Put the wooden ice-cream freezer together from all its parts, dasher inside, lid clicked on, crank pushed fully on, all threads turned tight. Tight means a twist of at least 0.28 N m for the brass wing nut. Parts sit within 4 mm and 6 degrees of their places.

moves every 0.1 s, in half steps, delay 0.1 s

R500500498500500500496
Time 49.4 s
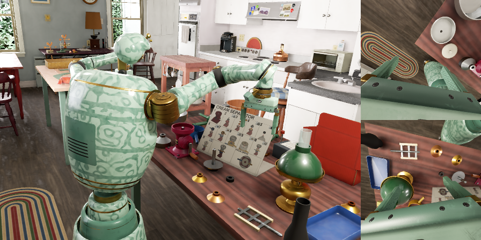C519 R578600515499600500418499557110e547561578 L419614710500600499582499443110e360574670

R499508494500496500500 L502494501500502500500
R499522488500488500492 L510488506500506500500
R501542479500476500500 L519478512500512500500
R503558470500468500493 L527468518500518500500
R503566467500464500500 L527468518502518500500
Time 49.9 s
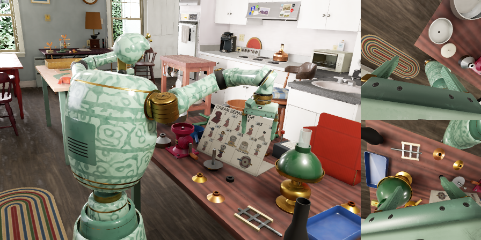C519 R578608511499600500410499543091e550565576 L422610712500600499577499436110e366572671

R502568465500462500492 L519476512502514500500
R502568465500462498500 L510486506500508500500
R500568465500462498492 L503494503
R500568465498462500500
R502568465498462500492
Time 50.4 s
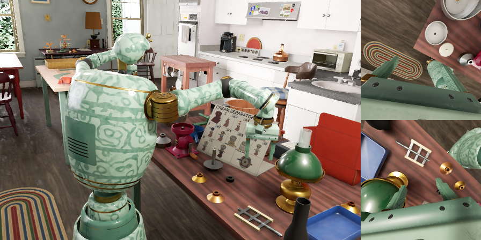C519 R579627502499600500400499508075e556573570 L425607715500600499572499431110e370570672

R502568465500462498500
R500568465500462498492
R502566465500462500500
R502568465498462500493
R503568467498462499500
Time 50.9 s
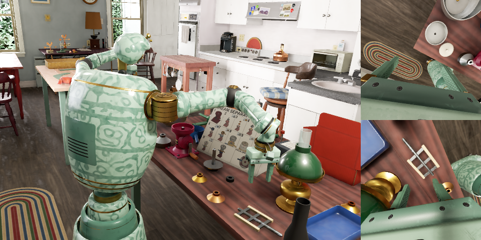C519 R579646492499600500404499473052e562581561 L425607714500600499572499431110e370570672

R503568467500462498492
R502566465500462500500
R500568465500462500496
R501560469500468498500
R501544477500476498500
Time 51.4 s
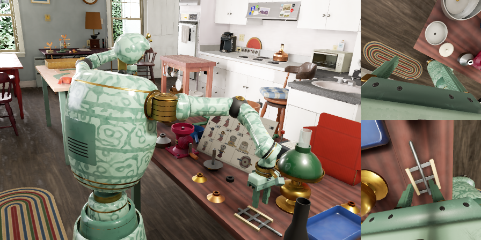C519 R580665483500600501419500442040e565590551 L425607714500600499572499431110e370570672

R499524488498486500500
R499508494498494500500
hold
hold
hold
R498512500502500500500
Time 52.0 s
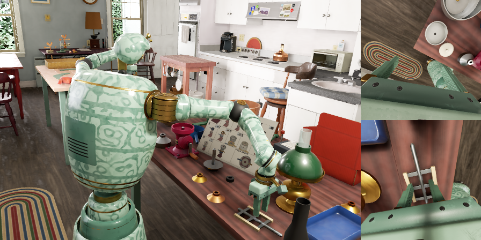C519 R580668482500600500423500436040e566591549 L425607714500600499572499431110e370570672

R497524503502500500495
R499534502
R499538502500500502495
R498534500
R498526500
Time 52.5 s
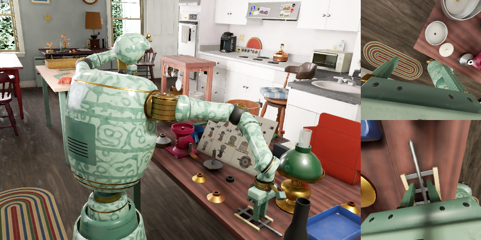C519 R580676482499600501423500436030e565596548 L425607714500600499572499431110e370570672

R500514500
R500504500
hold
hold
R500498498500500500470
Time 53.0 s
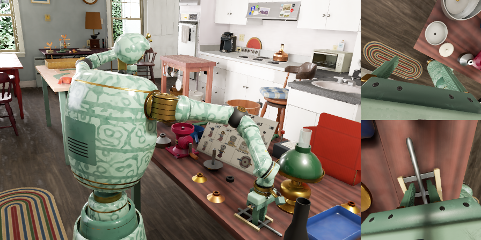C519 R580678482499600501423500436030e565598548 L425607714500600499572499431110e370570672

hold
R500500500
hold
R498492500
R499482502500506500500
R497478505500516500500
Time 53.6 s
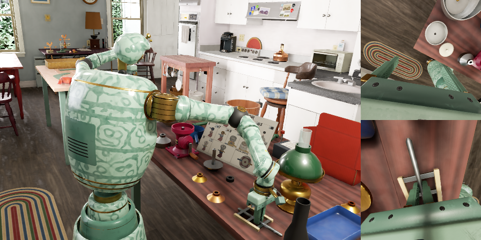C519 R580677482499600501423500437010e565597548 L425607714500600499572499431110e370570672

R496486507500526500500
R496494509500534500500
R496498509500538500500
R496498509500536500500
R494498510500536500500
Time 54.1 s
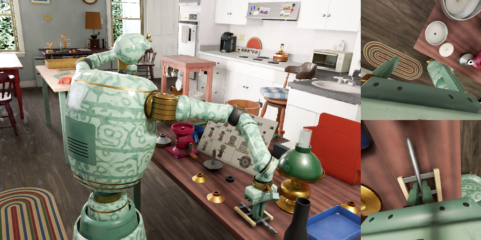C519 R579675485499600501408500461010e564597552 L425607714500600499572499431110e370570672

R494498510501536498500
R494498512501538498500
R496498511500538500500
R496498509500536502500
R494498510500536500500
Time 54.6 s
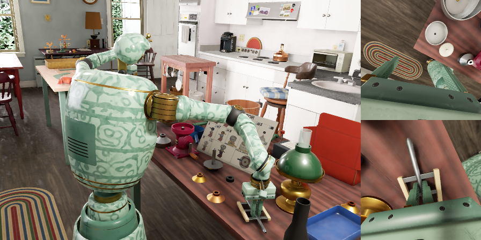C519 R577675488500600501400500495010e563599555 L425607714500600499572499431110e370570672

R494498510500536500500
R496500511500536500500
R496500511500536500500
R496508507500530500500
R497518505500520500500
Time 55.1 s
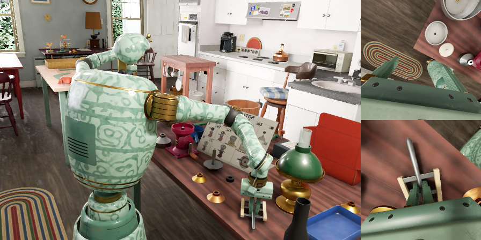C519 R576675490500600500404500528010e561601558 L425607714500600499572499431110e370570672

R499520502500510500520
Re500500500
hold
hold
R500500500
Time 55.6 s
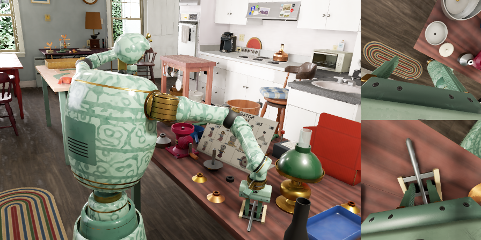C519 R576678491500600500406500535030e561602558 L425607714500600499572499431110e370570672

hold
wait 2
R500484498
R500468498502500500500
R498460500511500495500
R497458497521500493503
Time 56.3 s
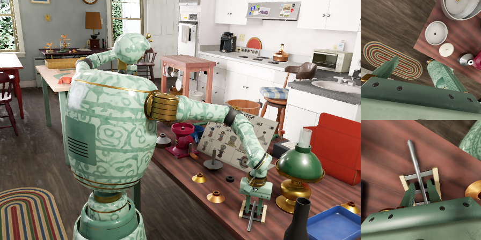C519 R576672491502600504406500535030e562598557 L425607715500600499572499431110e370570672

R492472483529500491500 L500498498
R489488472532500488504
R486496466534500486500
R486496466534500488500
R484496467534500488500
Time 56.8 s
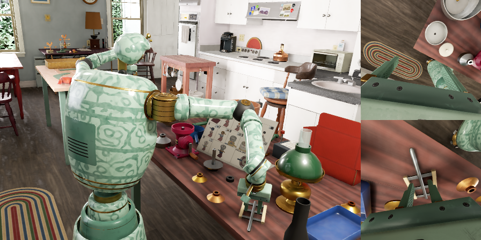C519 R574668484512594532406500535034e568586532 L425607714500600499572499431110e370570672

R484496467534500488504
R486494466534500486500
R486494466532500487500
R487494468528500489500
R488496476523500493500
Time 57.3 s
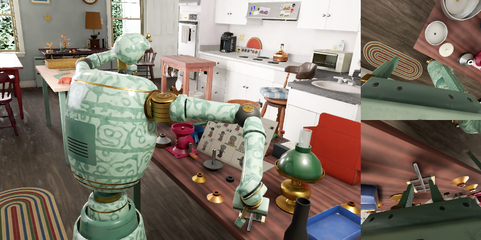C519 R570667476522578558406500535038e564584503 L425607714500600499572499431110e370570672

R493496487513500495500
hold
hold
R500500500
hold
hold
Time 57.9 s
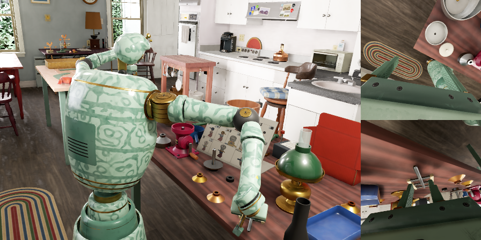C519 R569666474523574563406500535038e562584498 L425607714500600499572499431110e370570672

hold
R504510499502500500500
R506522499502500500496
R506532499
R504536499500500500496
R502532500
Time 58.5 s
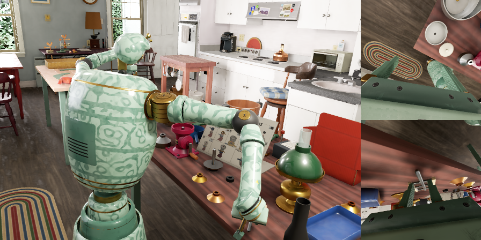C519 R571672474523573564406500534030e560586494 L425607714500600499572499431110e370570672

R500524500500500500500
R500514500
hold
hold
hold
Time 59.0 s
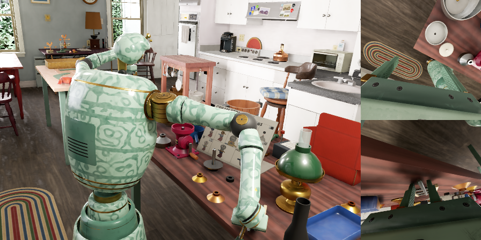C519 R571676474524573564406500534030e559587492 L425607714500600499572499431110e370570672

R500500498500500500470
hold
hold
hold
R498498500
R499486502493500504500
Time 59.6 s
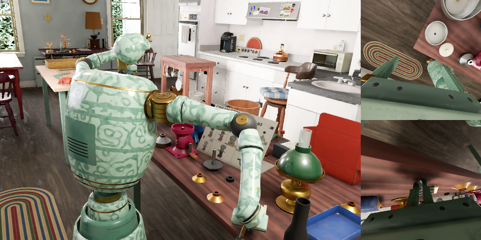C519 R571676474524573564406500535010e559587492 L425607714500600499572499431110e370570672

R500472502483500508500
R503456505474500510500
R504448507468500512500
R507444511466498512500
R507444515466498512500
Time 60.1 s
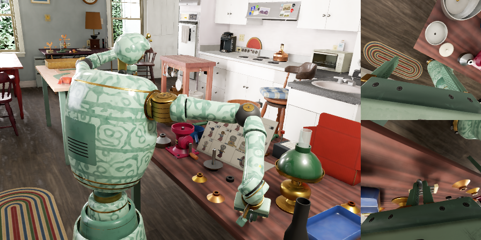C519 R572665475516589543406500535011e567582515 L425607714500600499572499431110e370570672

R506446519466500512500
R507448521466500514500
R509450522466500514500
R510450526466498512500
R505440532474494510500
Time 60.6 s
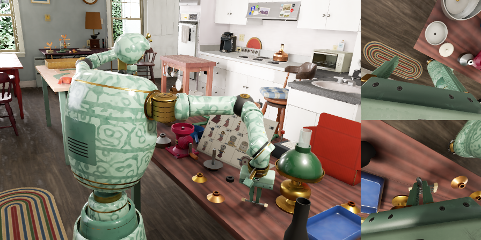C519 R574651481505599511406500534010e567583546 L425607714500600499572499431110e370570672

R500430537481486506500
R495424550487480505500
R492422563491476504500
R492420572492474502500
R492422572492474502500
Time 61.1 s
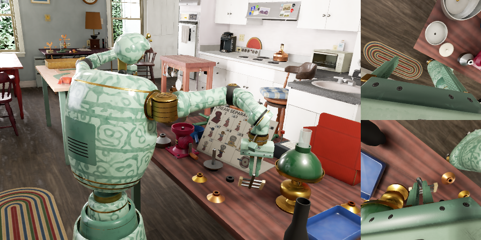C519 R573631496500600497401500516010e558575568 L425607714500600499572499431110e370570672

R492422572492472502500
R492422572492474502500
R492420574492474500500
R494420573492472500500
R493422569492474500500
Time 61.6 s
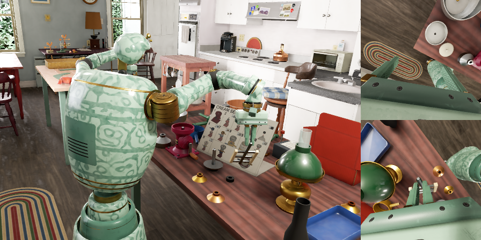C519 R571610516502599488400500491010e539564587 L425607714500600499572499431110e370570672

R494428563492476500500
R495444550494482499500
R497464531498488500500
R501484514500494500500
hold
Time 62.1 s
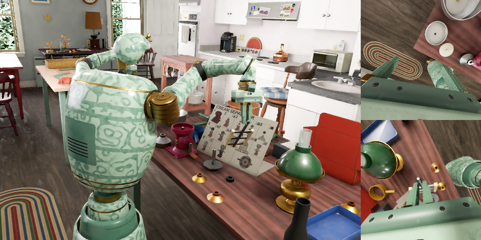C519 R570597527504599484403500477010e526558594 L425607714500600499572499431110e370570672

hold
hold
R498498499
B501500495
B502499486
B503498476
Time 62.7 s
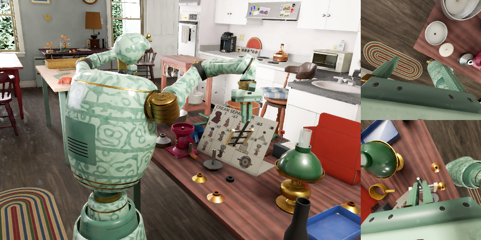C519 R569597526504599483403500477010e527558592 L427607715500600499571499430110e372570674

B505498467
B507498458
B508497449
B508496442
B509496436
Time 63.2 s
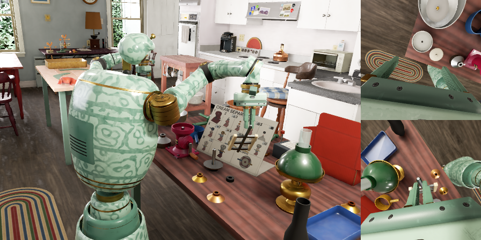C519 R568597507502599483400500492010e537558577 L456607715500600499560499420110e398570683

B510495430
B511495425
B511495422
B511495420
B512494419
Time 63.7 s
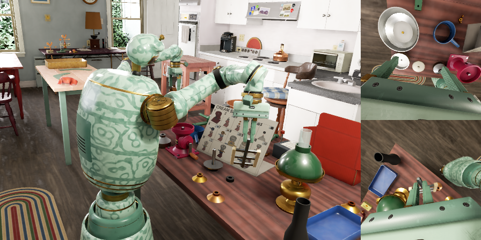C519 R558597472497599483402500520010e548558547 L507607703500600499536499407110e444570688

B512495420
B512495421
B511495424
B510495428
B509495434
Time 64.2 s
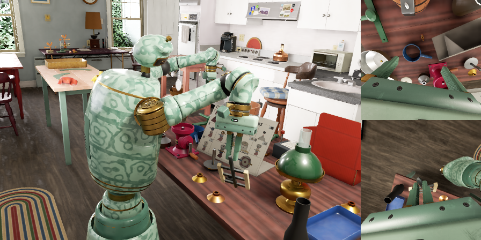C519 R538597440492599485412500548010e550558515 L556607675499600499507499400110e491570680

B509496440
B508497446
B507497455
B505498464
B504499474
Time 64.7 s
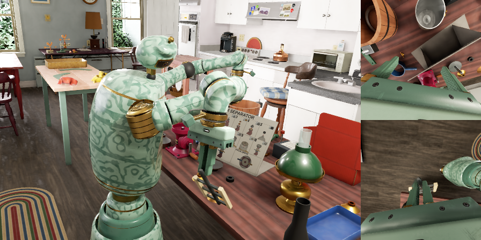C519 R518597421489599487424500565010e546558494 L585607648499600499486499401110e519570667

B503499483
B501499492
hold
hold
hold
